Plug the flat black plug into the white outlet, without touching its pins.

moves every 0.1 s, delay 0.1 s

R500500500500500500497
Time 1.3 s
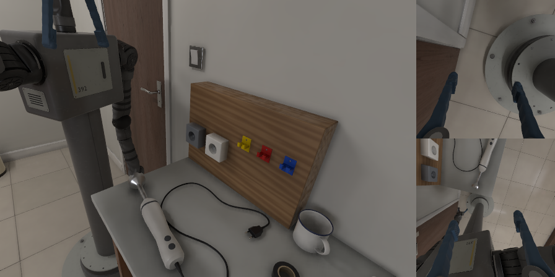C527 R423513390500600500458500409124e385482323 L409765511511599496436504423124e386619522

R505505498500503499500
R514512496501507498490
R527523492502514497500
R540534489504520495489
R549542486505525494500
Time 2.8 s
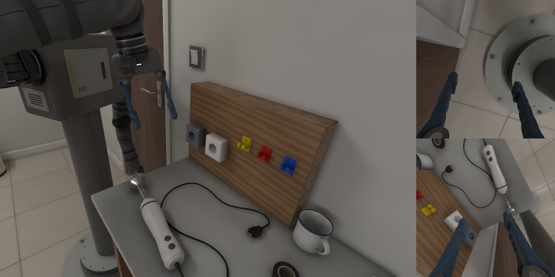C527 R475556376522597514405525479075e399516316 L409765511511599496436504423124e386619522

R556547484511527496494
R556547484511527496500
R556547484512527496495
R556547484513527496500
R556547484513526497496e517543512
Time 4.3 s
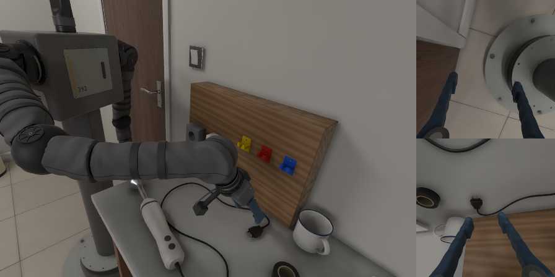C527 R542613358549582531442504581057e427557343 L409765511511599496436504423124e386619522

R522517494506510499500
hold
hold
hold
hold
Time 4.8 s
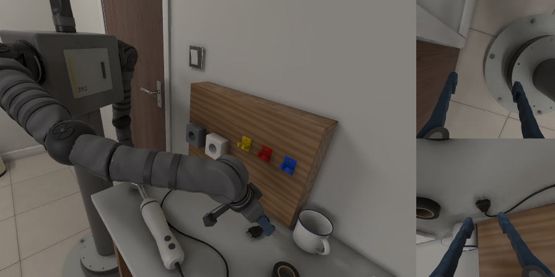C527 R548617356552580531449500586057e432557349 L409765511511599496436504423124e386619522

hold
R500510500499500501492
R499519500499500501491
R499523501499500501500
R499521500
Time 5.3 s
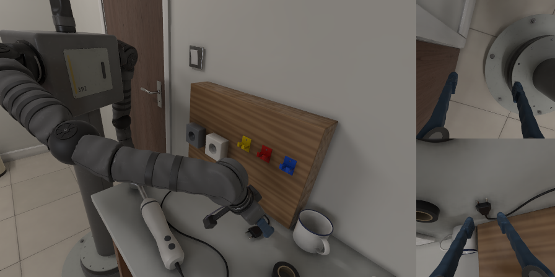C527 R548621356551581530449500586048e433558351 L409765511511599496436504423124e386619522

R500516501
R500513500
hold
hold
hold
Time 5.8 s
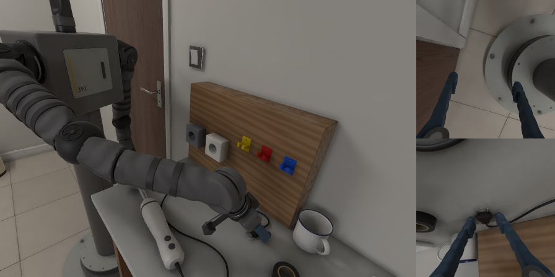C527 R548625357551581530449500586048e434559354 L409765511511599496436504423124e386619522

R500504499499500501490
R500504499499500501490
R500504499500500500490
R500503499500500500500
R500503499500500500492
hold
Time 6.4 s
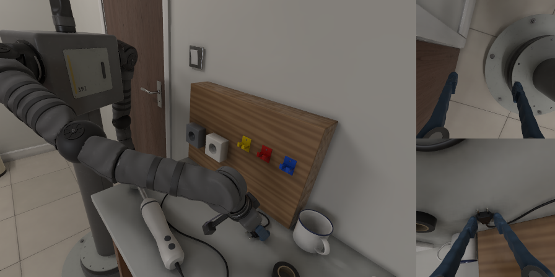C527 R548625357551581530449500586038e434559354 L409765511511599496436504423124e386619522

hold
R500503500
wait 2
R493502502497503504508
R485502504495506509500
R475503507492510516500
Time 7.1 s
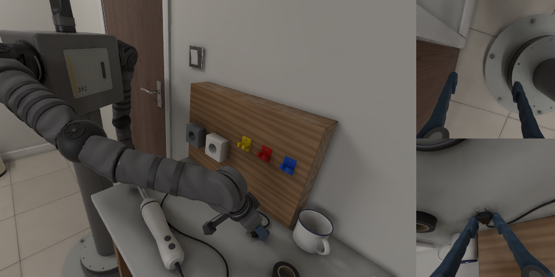C527 R546626357548583526452500587034e433559352 L409765511511599496436504423124e386619522

R468503508491512521500
R464504509490514524500
R462504508490514525500
R462504508491514526500
R464504507492514526500
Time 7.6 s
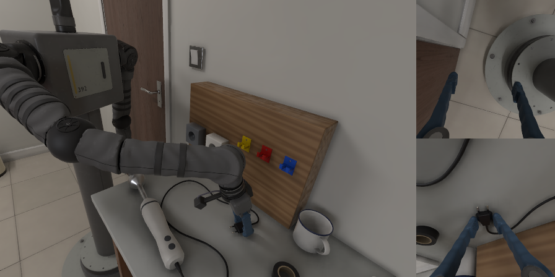C527 R533626360523597507468500595035e435553351 L409765511511599496436504423124e386619522

R468504506494513524500
R473503506495512520490
R480502505498514514500
R485500506499517507500
R489490508500524502500
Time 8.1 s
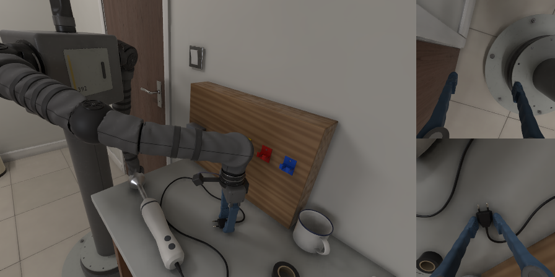C527 R522627362499600500488500599034e440549360 L409765511511599496436504423124e386619522

R489478511500532500500e490497479
R488464517500541500500e488493475
R485456522500548500500
R482453525500552500500
R480454528500555500500
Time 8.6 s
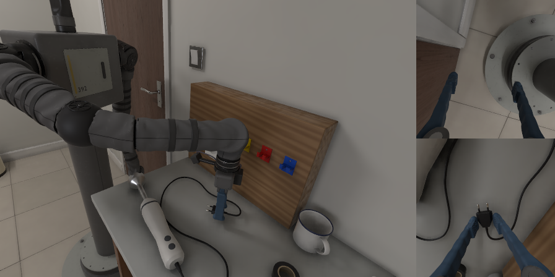C527 R517616368499600500536501593034e436546350 L409765511511599496436504423124e386619522

R479460529501556500500
R478468529501557500500
R478475529501557500500e494497491
R478480529500557501500e496494492
R478482530500557501500e497495495
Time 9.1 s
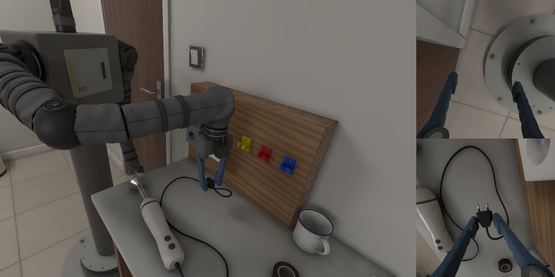C527 R509602379501600501592499540034e432544344 L409765511511599496436504423124e386619522

R478484530500557501500e498494496
R479485531500557500500e499498498
R479486531500556500500e500496499
R481487529501552500500e501498501
R483489526501546501500e502495501
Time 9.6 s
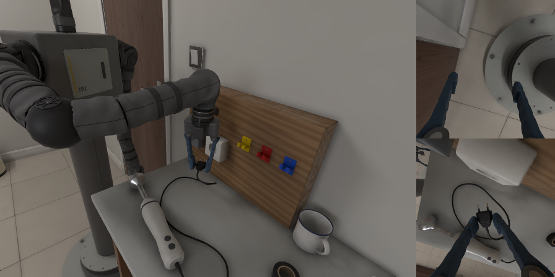C527 R500596392501600500592499462034e432543343 L409765511511599496436504423124e386619522

R487492520501536501500e502496502
R491494514501525501500
R495497508500514500500
hold
R499500502500502500500
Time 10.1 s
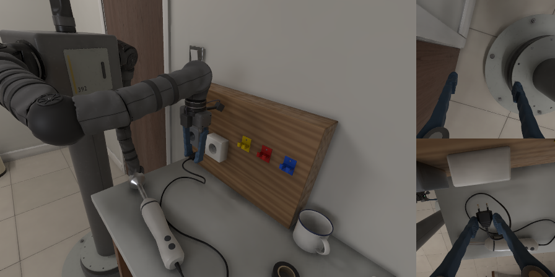C527 R495593398501600500568500427034e432542344 L409765511511599496436504423124e386619522

R500500500
hold
hold
R507499504
R515498509
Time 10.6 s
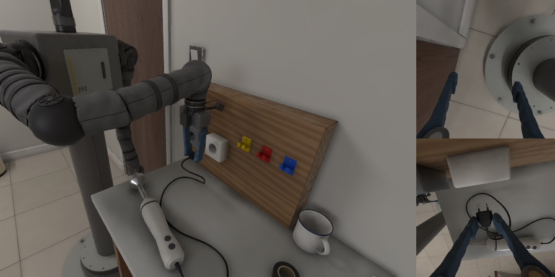C527 R496593399501600501568500427034e433542344 L409765511511599496436504423124e386619522

R523497514500501501500
R527497516
R524498515
R519499513
R513499510
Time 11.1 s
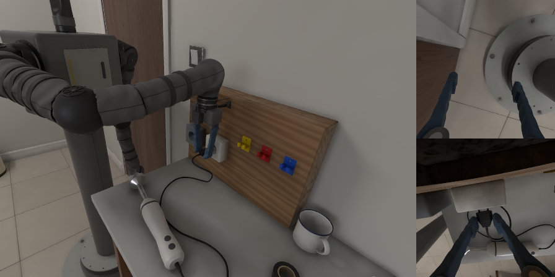C527 R505592405499600500567501426034e439539354 L409765511511599496436504423124e386619522

R509500507
R507500505
R505500504
R504499504
R504499504
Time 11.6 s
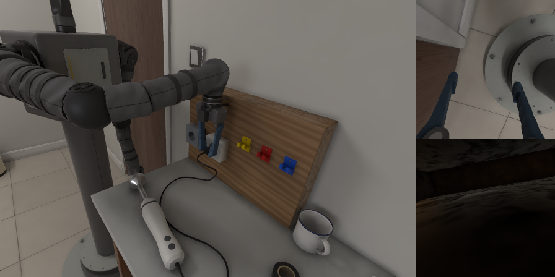C527 R507592407500600500567501426034e441539357 L409765511511599496436504423124e386619522

R504499504
R504499504
R504499503501500499500
hold
hold
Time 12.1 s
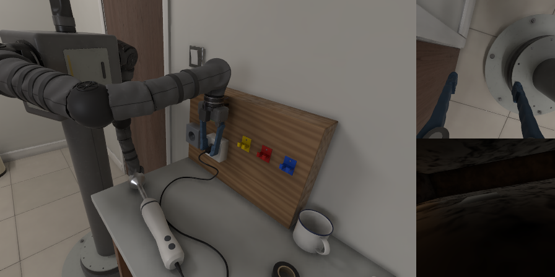C527 R508592408500600501567501426034e442539359 L409765511511599496436504423124e386619522

hold
R502499501500500500510
R502499501500500500509
hold
hold
hold
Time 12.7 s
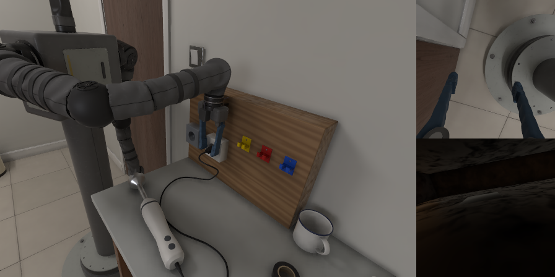C527 R508591408499600501567501426043e442538359 L409765511511599496436504423124e386619522

hold
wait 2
R496501494501500498500
R489502489501500497490
R484503485501501497488
R483503486501501498500
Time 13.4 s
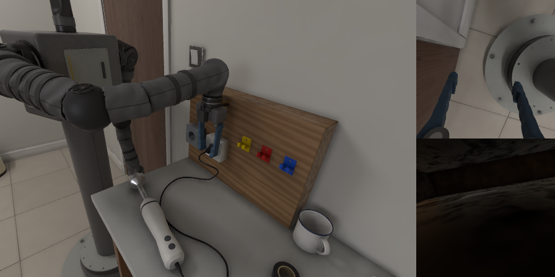C527 R506592405502600501567500426043e439540354 L409765511511599496436504423124e386619522

R489502490
hold
hold
R499501500500500500479
hold
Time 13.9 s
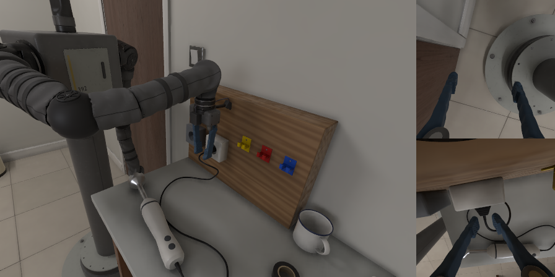C527 R503593403503600502567500426009e437541350 L409765511511599496436504423124e386619522

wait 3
R501500501
R503499502
R505499504
R507499506
R508499507
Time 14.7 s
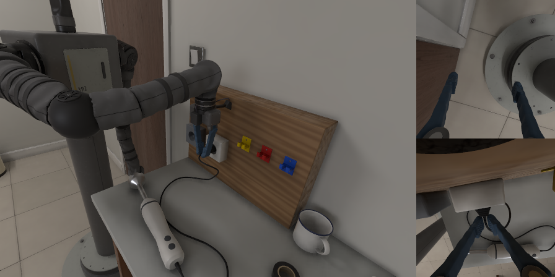C527 R504592404503600502567500425009e437541351 L409765511511599496436504423124e386619522

R509498508
R510498508
R511498509
R509499508500500500497
hold
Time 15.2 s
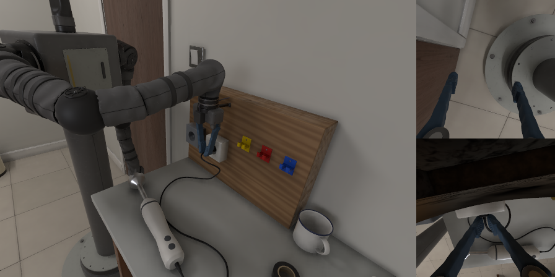C527 R505592405501600502566500425010e439540354 L409765511512599496436504423124e386619522

hold
R508499507501499498500
hold
hold
hold
hold
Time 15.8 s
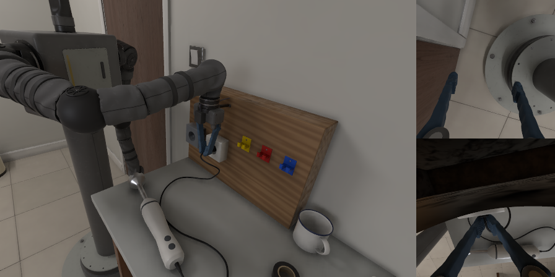C527 R505592405500600502567501426006e439540355 L409765511512599496436504423124e386619522

R505499504501500498509
R500498500501500498521
R494494495
R487489489501500498538
R480480483
R478470480500500500518 L500500500
R478461481
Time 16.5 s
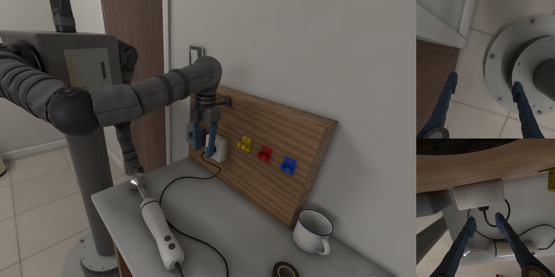C527 R500587401503600502567500426060e435538347 L409765511511599496436504423124e386619522

R478457481500500501510
R481461484 L500500500
R486470488
R492482493
hold
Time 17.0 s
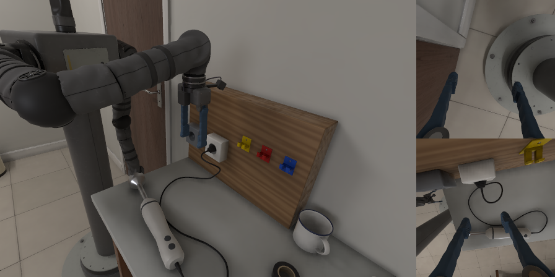C527 R493572394503600502567500426070e431529340 L409765511511599496436504423124e386619522

hold
hold
hold
R500500500
hold
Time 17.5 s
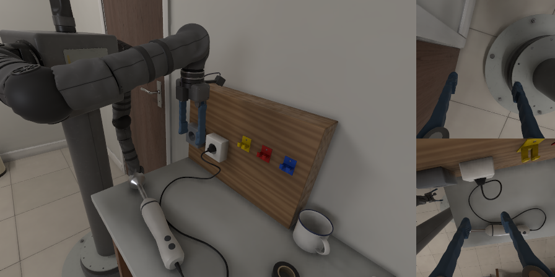C527 R493572394502600502567500426070e430528340 L409765511511599496436504423124e386619522

hold
hold
hold
hold
hold
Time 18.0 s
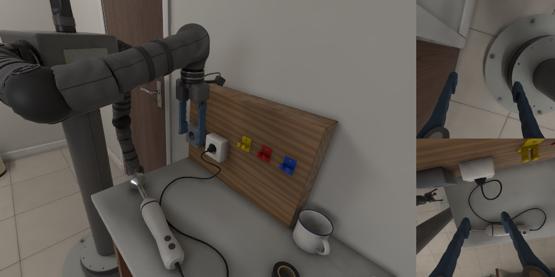C527 R493572394502600502567500426070e430528340 L409765511511599496436504423124e386619522

done
